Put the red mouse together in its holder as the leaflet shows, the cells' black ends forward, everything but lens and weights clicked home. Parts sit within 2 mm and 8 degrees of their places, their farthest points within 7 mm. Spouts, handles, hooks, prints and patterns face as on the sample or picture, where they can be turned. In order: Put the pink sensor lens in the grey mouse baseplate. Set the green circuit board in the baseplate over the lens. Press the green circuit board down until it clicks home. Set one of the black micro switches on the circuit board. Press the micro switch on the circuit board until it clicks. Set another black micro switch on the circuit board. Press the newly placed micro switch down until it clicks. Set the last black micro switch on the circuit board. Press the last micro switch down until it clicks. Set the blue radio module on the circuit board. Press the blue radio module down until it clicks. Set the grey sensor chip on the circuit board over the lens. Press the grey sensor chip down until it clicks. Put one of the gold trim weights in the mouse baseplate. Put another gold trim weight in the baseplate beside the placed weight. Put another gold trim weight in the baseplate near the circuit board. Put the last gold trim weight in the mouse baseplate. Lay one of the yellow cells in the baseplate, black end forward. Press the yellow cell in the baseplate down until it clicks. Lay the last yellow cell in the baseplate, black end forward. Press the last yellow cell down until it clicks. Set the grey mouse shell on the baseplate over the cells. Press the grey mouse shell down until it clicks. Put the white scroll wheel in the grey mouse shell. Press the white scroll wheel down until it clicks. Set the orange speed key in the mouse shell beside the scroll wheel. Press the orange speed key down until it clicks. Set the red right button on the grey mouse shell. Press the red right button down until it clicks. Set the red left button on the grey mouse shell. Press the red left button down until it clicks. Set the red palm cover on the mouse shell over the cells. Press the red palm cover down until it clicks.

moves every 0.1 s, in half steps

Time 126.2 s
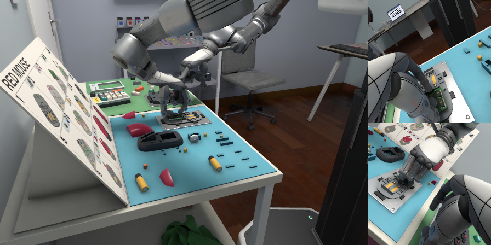C526 R506576472489599488414485451021t515525622i517577624m507547581r489543572e589523559 L493584437512599495409509459005t517465622i519434624m507452576r489456568e515500375

L504486498m500500503r500501502
Lr500501503
Lm499500503
Li499500500
Lr500500501
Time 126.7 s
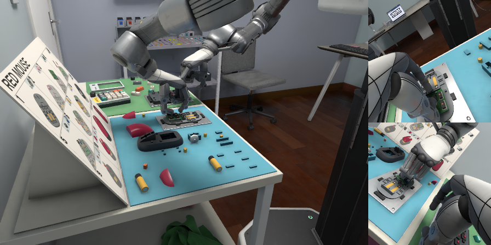C526 R506576472489599488414485451021t515525622i517577624m507547581r489543572e589523559 L493582437512599495409509459005t517465622i519434624m506453580r489457571e514499374

L504496498t499502500i499498500
L505492499t499505500i499495499
L510488499499500497500t499508500i499492499
L512486500t498510500i499490500
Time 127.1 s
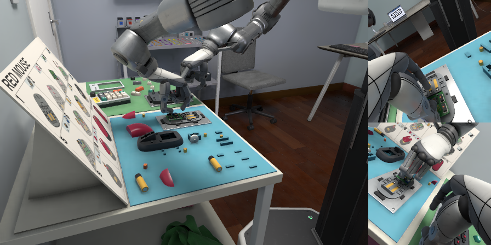C526 R506576472489599488414485451021t515525622i517577624m507547581r489543572e589523559 L494581437513599494409509459012t516469622i518429623m506453580r489457571e514499373

L512486503t498511500i499489500
L517486503500502500500t498512503i499489503
L521488503501504498500t498512506i499489506
L526488503t497512509i499489509
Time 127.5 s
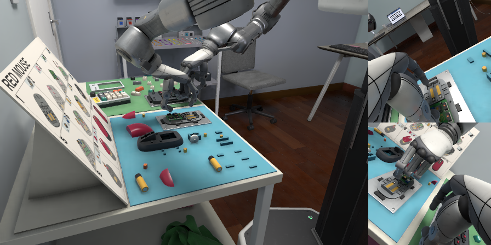C526 R506576472489599488414485451021t515525622i517577624m507547581r489543572e589523559 L497579438513599494409510460033t514483625i516415627m506453580r489457571e514498371

L526490503499502497500t498509508i500493508
L523494504499502497500t498507506i500494506
L522496506t499502503
L520498505501502498500t500500501i500499501
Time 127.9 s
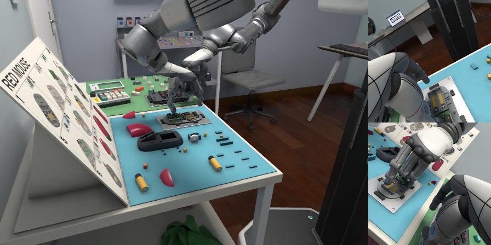C526 R506576472489599488414485451021t515525622i517577624m507547581r489543572e589523559 L502578440515599494409511461047t511493634i516405636m506453580r489457571e514498370

L520498502501502498500t500500499e498498503
Lt500501500
L505498499t500501500
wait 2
L503500499
